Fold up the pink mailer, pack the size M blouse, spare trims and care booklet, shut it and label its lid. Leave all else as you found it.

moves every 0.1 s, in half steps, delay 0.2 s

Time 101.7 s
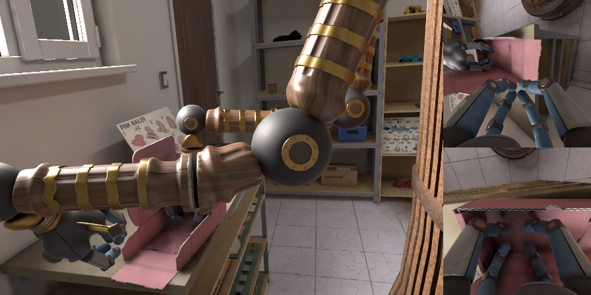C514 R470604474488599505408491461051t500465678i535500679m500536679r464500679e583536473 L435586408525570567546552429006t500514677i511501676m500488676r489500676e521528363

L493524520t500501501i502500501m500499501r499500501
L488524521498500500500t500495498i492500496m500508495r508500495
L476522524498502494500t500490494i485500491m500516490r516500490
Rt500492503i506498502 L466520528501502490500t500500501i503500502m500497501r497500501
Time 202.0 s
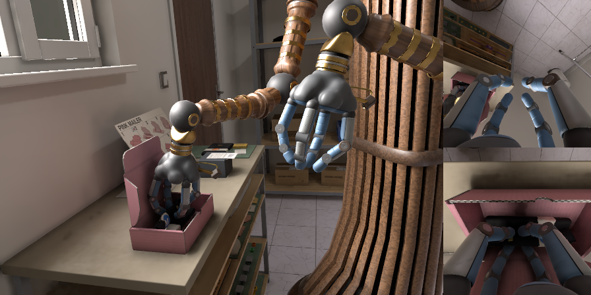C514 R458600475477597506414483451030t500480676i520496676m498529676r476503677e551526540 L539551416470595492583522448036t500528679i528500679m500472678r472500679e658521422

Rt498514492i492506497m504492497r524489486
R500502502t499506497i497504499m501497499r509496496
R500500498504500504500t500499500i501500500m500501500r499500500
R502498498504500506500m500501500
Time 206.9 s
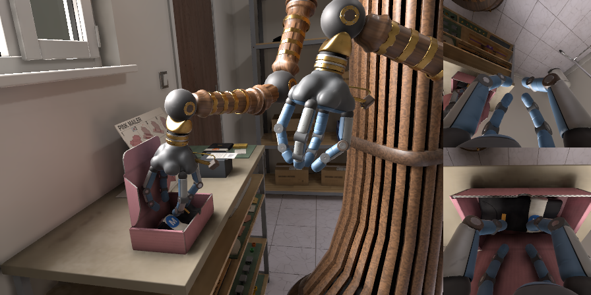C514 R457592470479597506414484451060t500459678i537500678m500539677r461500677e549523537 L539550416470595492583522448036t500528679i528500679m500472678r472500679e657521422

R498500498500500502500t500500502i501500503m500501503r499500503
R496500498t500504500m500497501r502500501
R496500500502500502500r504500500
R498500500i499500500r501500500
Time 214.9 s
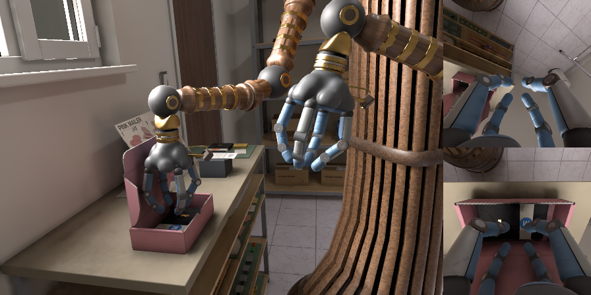C514 R461586466495600501413496452052t500464679i535500679m500536679r464500679e545520533 L539550417470595492583522448036t500528679i528500679m500472678r472500679e657521422

R536438561507500519500t500487500i513500500m500513500r487500500
R536444561507500519500t500492500
R525468540505500512500
R509490515504502504500
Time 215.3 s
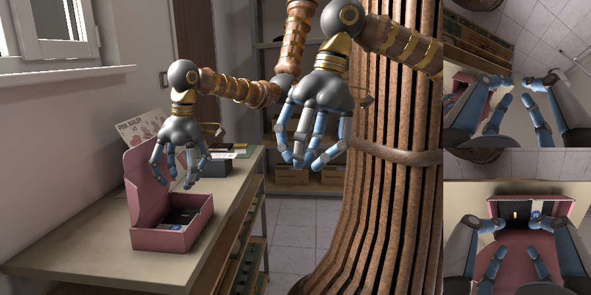C514 R467572478482598504414486451079t500450679i549500679m500549679r451500679e555528543 L539550417470595492583522448036t500528679i528500679m500472678r472500679e657521422

hold
hold
hold
hold
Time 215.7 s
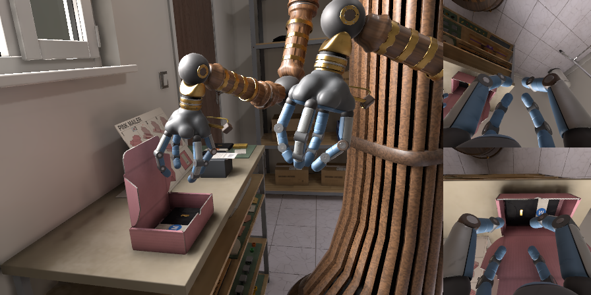C514 R468571479480598506414485452082t500449679i550500679m500551679r449500679e556529544 L539550416470595492583522448036t500528679i528500679m500472678r472500679e657521422

R504498506
hold
hold
hold
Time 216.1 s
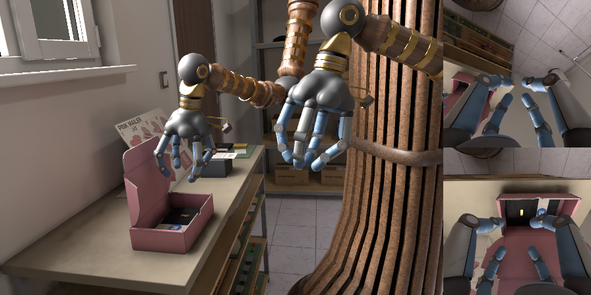C514 R468571480480598506414485452082t500449679i550500679m500551679r449500679e556529545 L539550417470595492583522448036t500528679i528500679m500472678r472500679e657521422

R488532475497500488500t500506500i495500500m500495500r506500500
R478566448494498477500t500511500i489500500m500489500r511500500
R478576448494498477500t500512500i489500500m500488500r512500500
R483574463495500484500t500507500i493500500m500492500r507500500
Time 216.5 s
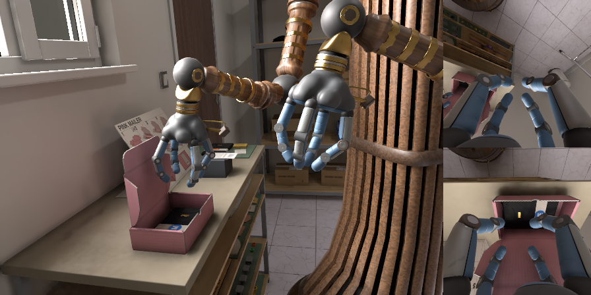C514 R466578474489599504413492451073t500454679i546500679m500547679r454500679e551525539 L539550417470595492583522448036t500528679i528500679m500472678r472500679e657521422

R491568479495500492500t500507498i490500497m500490497r511500497
R499562492496500498500t500502500i499500500m500498500r502500500
R502552500t500504499i496500499m500495499r505500499
R502540500t500512495i484500493m500484493r516500493
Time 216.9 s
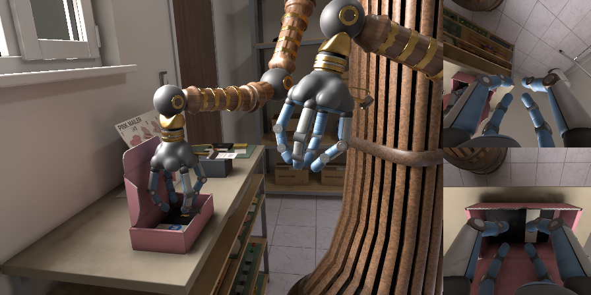C514 R464594468497600502413499451052t500464678i536500677m500536677r465500678e545521534 L539550417470595492583522448036t500528679i528500679m500472678r472500679e657521422

R502530500t500499500i501500500m500501500r500500501
R502522502t500506498i491500497m500491497r509500497
R500516502t500493504i508500505m500509505r491500505
R502518504r494500502
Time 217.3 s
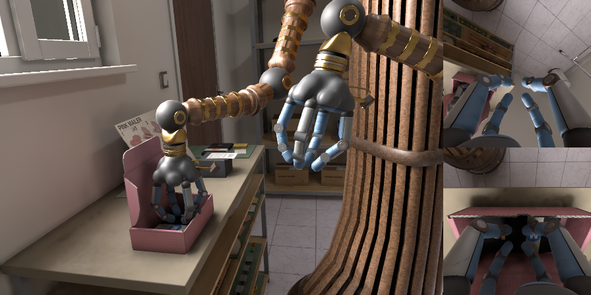C514 R464601468497600502413498451042t500469676i531500676m500530676r470500677e545521534 L539550417470595492583522448036t500528679i528500679m500472678r472500679e657521422

R500518504t500493504m500507503
Rt500493504i507500503
R502520504t500492504i507500503m500504501r496500501
Rt500492504i508501503m500505502
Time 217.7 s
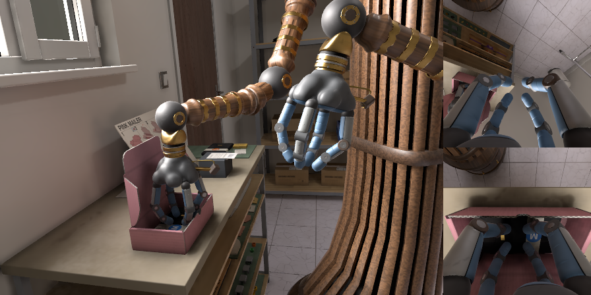C514 R463601467498600501413499451045t500468677i531499677m500533678r466500678e544520534 L539550417470595492583522448036t500528679i528500679m500472678r472500679e657521422

Rt500491504i509501503r497501501
R502520504i509501504
R498520504t500490504i509502504m500505502
R498522504t500491504i509502504r498501501
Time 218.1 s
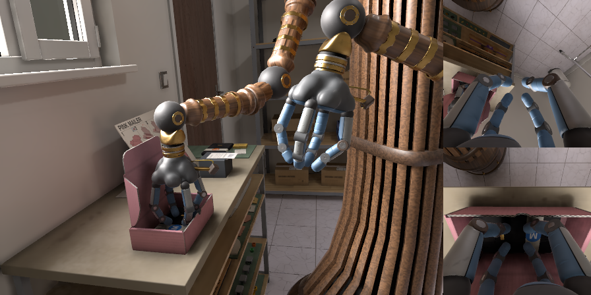C514 R463601467498600501413499451048t500467677i533499677m500534678r464500679e543519533 L539550417470595492583522448036t500528679i528500679m500472678r472500679e657521422

R496522504t500491504i510503504r499500501
R496522504t500492504r501500500
R494524506i510504504
R494524506t500495503i509504503
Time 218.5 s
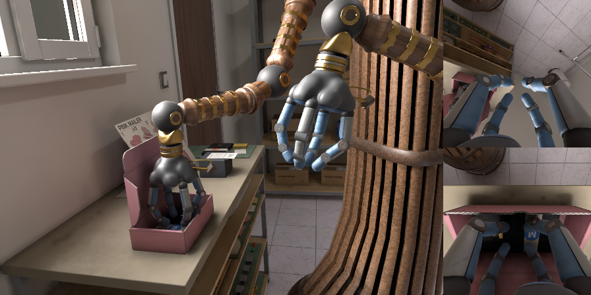C514 R462601467499600501413499451055t500462679i535498679m500537679r463500679e542518532 L539550417470595492583522448036t500528679i528500679m500472678r472500679e657521422

R494524506
R494526506t500499502i507505502
R494526506t500500501m499500500
Rt500502501i505504502m500499500
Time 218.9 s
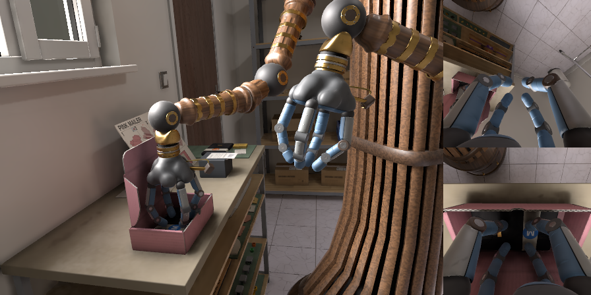C514 R461600466500600502413501451060t500458681i538499680m500538680r464500679e540517531 L539550417470595492583522448036t500528679i528500679m500472678r472500679e657521422

R495526508t500504500i503503502m500498500
Rt500506499m500498499
Rt500508499i502502501
Rt500509498i501502501
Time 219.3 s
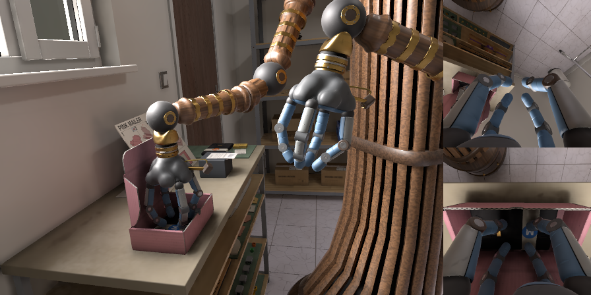C514 R460600466500600502413501451060t500457681i539501680m500537680r464500679e539516531 L539550417470595492583522448036t500528679i528500679m500472678r472500679e657521422

R501520508499500510500t500509498i500502501
R504512506501500512500t500510497i499501500
R506506506503500516500t500506498
R506502506505500518500t500501499i499501500
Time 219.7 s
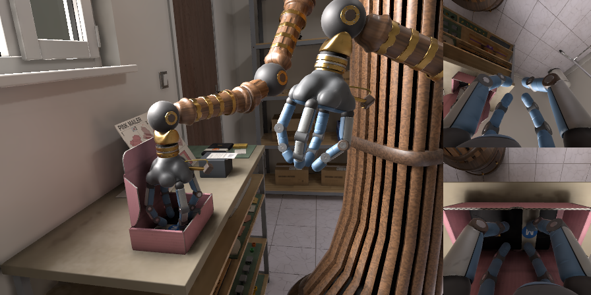C514 R460600466498600501413498451050t500466679i539501680m500536679r464500679e541518532 L539550417470595492583522448036t500528679i528500679m500472678r472500679e657521422

R505500508505500516500t500497500i498502501
R503502508505500512500
R500502506505500508500i497501500
R496504504504500506500t500499500i496499499
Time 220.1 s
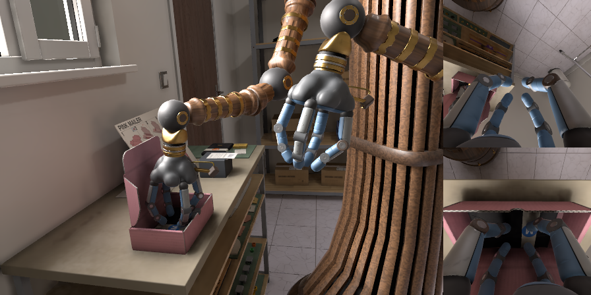C514 R460600466488599502413491451051t500466678i539502680m500536679r464500679e546521535 L539550417470595492583522448036t500528679i528500679m500472678r472500679e657521422

R494504504504500506500
R494504506504500506500i496499499
R496502506504500506500
R496502506504502506500
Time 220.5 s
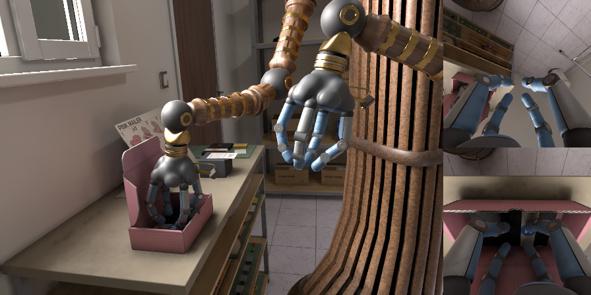C514 R459600466484599504414488451051t500465678i536501679m500536679r464500679e546521534 L539550417470595492583522448036t500528679i528500679m500472678r472500679e657521422

R496502506502502506500t500499501
R496502504502500506500
R494502504502500506500i499499500
R494502504502500506500i501499500
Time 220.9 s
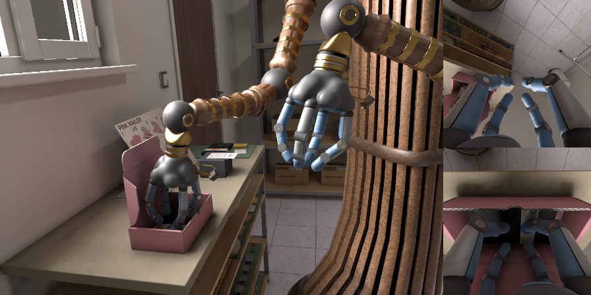C514 R458599466481598505414486451051t500465679i534501679m500536679r464500679e546521534 L539550417470595492583522448036t500528679i528500679m500472678r472500679e657521422

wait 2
Rt500498501i501500500
hold
R502500504
R506478506
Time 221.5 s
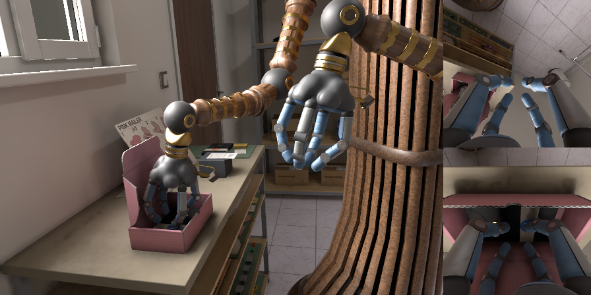C514 R457599466479598506414485451051t500465679i535500679m500536679r464500679e546521534 L539550417470595492583522448036t500528679i528500679m500472678r472500679e657521422

R511452509t500495501i503500500m500503500r498500500
R521430514t500492500i508500500m500508500r492500500
R529424520t500488499i514500500m500513500r487500500e523514510
R536428535t500489499i513500500m500512500r487500500
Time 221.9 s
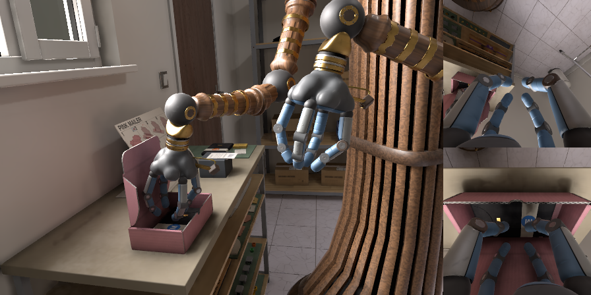C514 R459590468478597506414484451059t500460680i538500679m500538679r462500679e549523537 L538550417470595492583522448036t500528679i528500679m500472678r472500679e657521422

R538438553
R539458575t500497500m500504500
R537478591
R537490601
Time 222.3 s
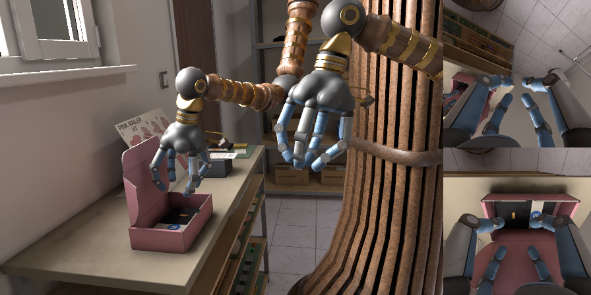C514 R467577478478597505415483451081t500449679i551500679m500550679r449500679e557529545 L539550417470595492583522448036t500528679i528500679m500472678r472500679e657521422

R537492603
R539492603
R536494605502500500500
R536494605
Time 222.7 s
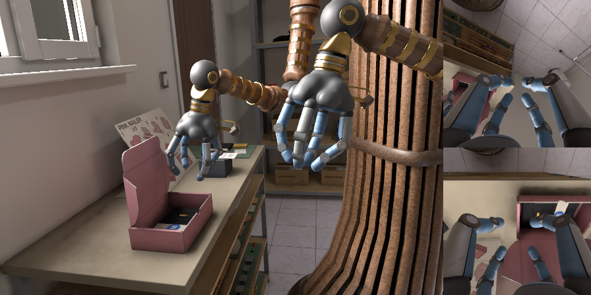C514 R475575499478597505415483451082t500449679i551500679m500550679r449500679e566536561 L539550417470595492583522448036t500528679i528500679m500472678r472500679e657521422

R536494605
R536494605
R538494605
R539492603502502500500
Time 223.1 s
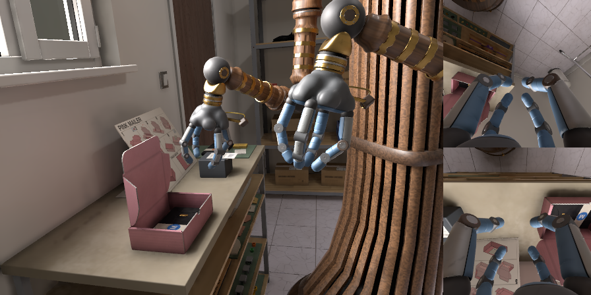C514 R483574521477597506415483450082t500449679i551500679m500550679r449500679e577539577 L539550417470595492583522448036t500528679i528500679m500472678r472500679e657521422

R537492603
R537494603502500500500
R537494603e553490570
R532494605500504498500e549486566
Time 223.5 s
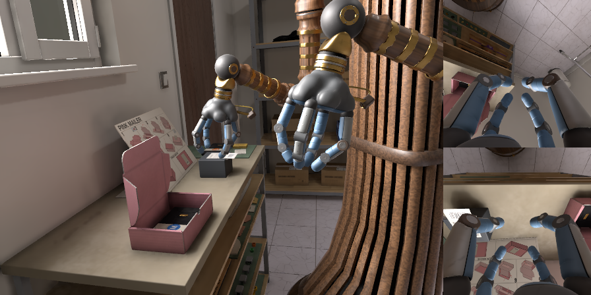C514 R491572543477597506415483451082t500449679i551500679m500550679r449500679e590538593 L539550417470595492583522448036t500528679i528500679m500472678r472500679e657521422

R528496604500508498500
R520498606498516496500
R514500605496520494500
R512502605496524494500
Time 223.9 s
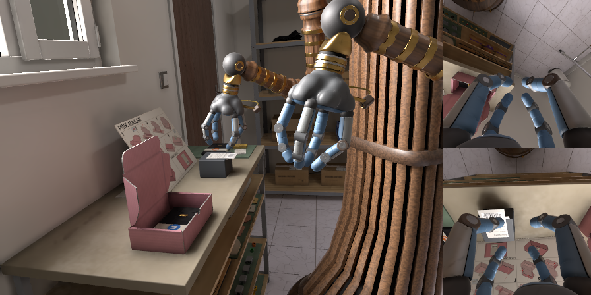C514 R498571566479597507412484456082t500449679i551500679m500550679r449500679e601535605 L539550417470595492583522448036t500528679i528500679m500472678r472500679e657521422

R510502607496526494500
R510502609496526494500
R510502609496526494500
R510502607496526494500e506500496
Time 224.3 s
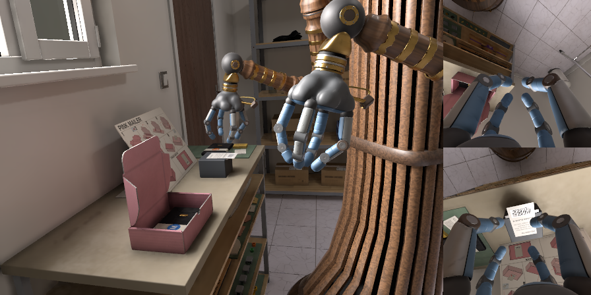C514 R500572589485599506404487474082t500449679i551500679m500550679r449500679e608534606 L539550417470595492583522448036t500528679i528500679m500472678r472500679e657521422

R510502607494526494500e498502494
R510502607494526494500
R510502607497526492500
R510502607497528492500
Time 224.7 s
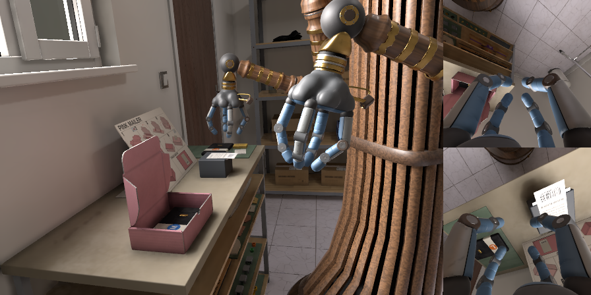C514 R503572613491599504401491494082t500449679i551500679m500550679r449500679e608534604 L539550417470595492583522448036t500528679i528500679m500472678r472500679e657521422

R510504607496526494500
R510504607498526494500
R510506605498524494500
R513516601498520494500
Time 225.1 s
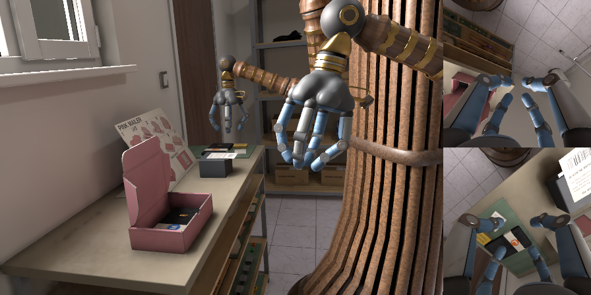C514 R505573636497600501401496514082t500449679i551500679m500551679r449500679e598537598 L539550417470595492583522448036t500528679i528500679m500472678r472500679e657521422

R515528597500514496500
R519540592502508498500
R521550590
R524554588
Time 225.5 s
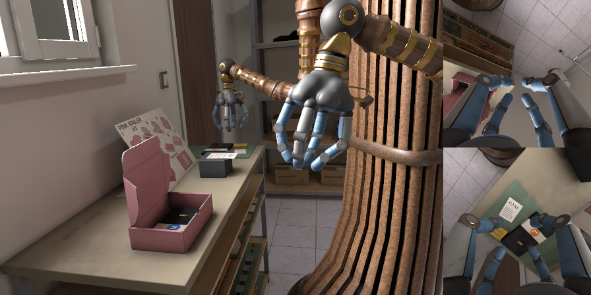C514 R509579657499600498403500525082t500449679i551500679m500551679r449500679e583539592 L538550417470595492583522448036t500528679i528500679m500472678r472500679e657521422

R522552580
R512532551e441494482
R505510520
hold
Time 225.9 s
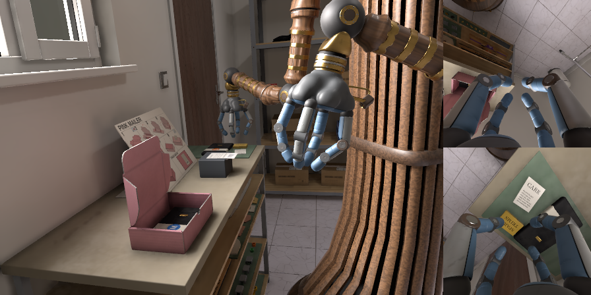C514 R513590673499600498403500525082t500449679i551500679m500551679r449500679e567538587 L539550417470595492583522448036t500528679i528500679m500472678r472500679e657521422

hold
hold
hold
R498500498
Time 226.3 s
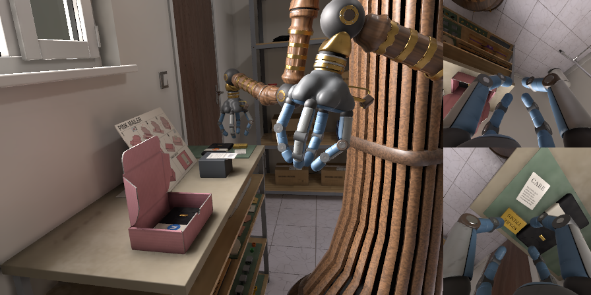C514 R513589673500600500403500525082t500449679i551500679m500551679r449500679e568538587 L539550417470595492583522448036t500528679i528500679m500472678r472500679e657521422

R498500496
hold
R502500500
hold
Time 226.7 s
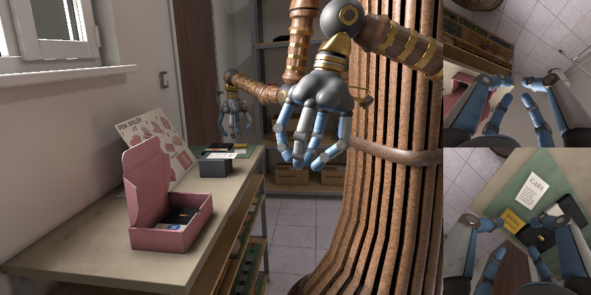C514 R513590673500600500403500525082t500449679i551500679m500551679r449500679e568538587 L539550417470595492583522448036t500528679i528500679m500472678r472500679e657521422

hold
R506504500500484500500t500497500i503500500m500504500r497500500
R512510501500470500500t500494500i506500500m500506500r494500500
R516512501500464500500
R514512499500464500500
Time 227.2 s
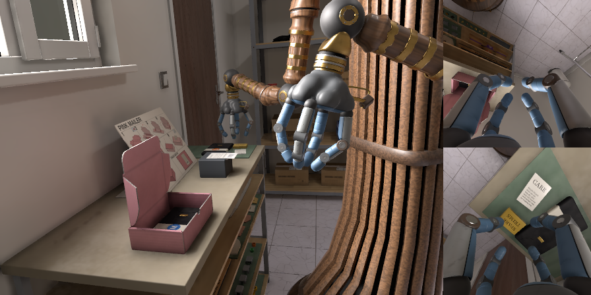C514 R514591673500600500401500514087t500446679i553500679m500553679r447500679e571538588 L539550417470595492583522448036t500528679i528500679m500472678r472500679e657521422

R512512501500464500500
R512514501500464500500
R514514501500464500500
R514512501500464500500
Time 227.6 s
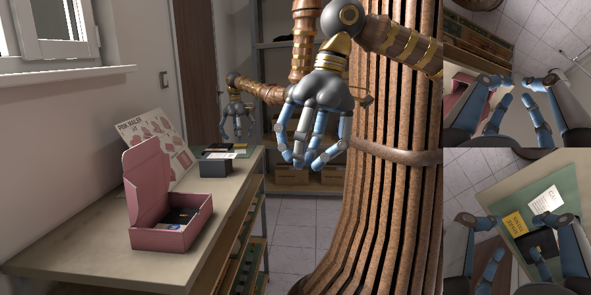C514 R516594673500600500401500486094t500443679i557500679m500556679r443500679e577539590 L539550417470595492583522448036t500528679i528500679m500472678r472500679e657521422

R514512501500464500500
R514512499500464500500
R514512501500464500500
R512512501500468500500
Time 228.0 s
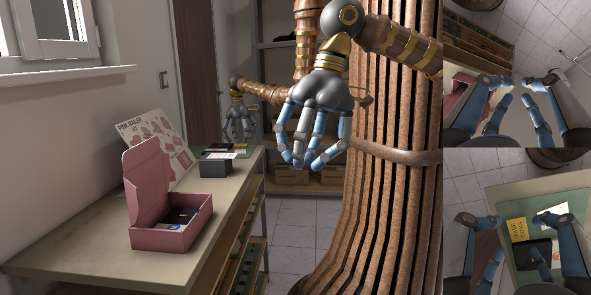C514 R519597673501600500409501459094t500443679i557500679m500556679r443500679e583539592 L539550417470595492583522448036t500528679i528500679m500472678r472500679e657521422

R508508501498480500500
hold
R500498500500500502500
hold
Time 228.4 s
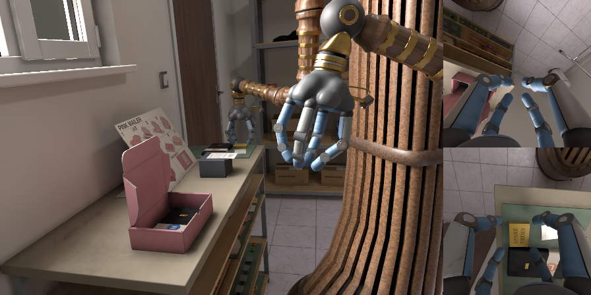C514 R520599673501600500416500445094t500443679i557500679m500556679r443500679e585538593 L539550417470595492583522448036t500528679i528500679m500472678r472500679e657521422

hold
hold
hold
hold
R504498500
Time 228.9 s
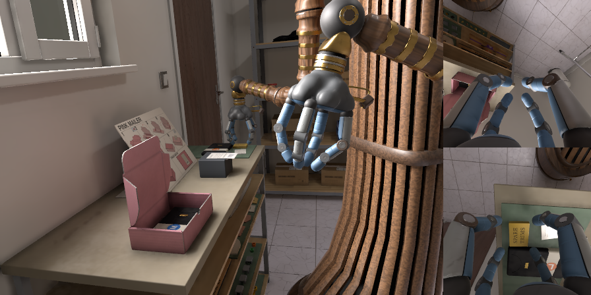C514 R520599673500600500416500445094t500443679i557500679m500556679r443500679e586538593 L539550417470595492583522448036t500528679i528500679m500472678r472500679e657521422

hold
hold
hold
R502508496
R505516492
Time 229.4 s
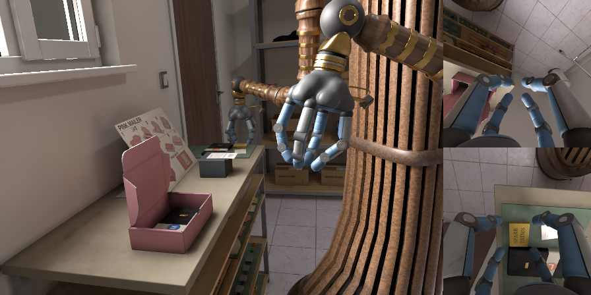C514 R521598673500600500416500445094t500443679i557500679m500556679r443500679e586538593 L539550417470595492583522448036t500528679i528500679m500472678r472500679e657521422

R506520494
R506518496
R502516498
R502516500
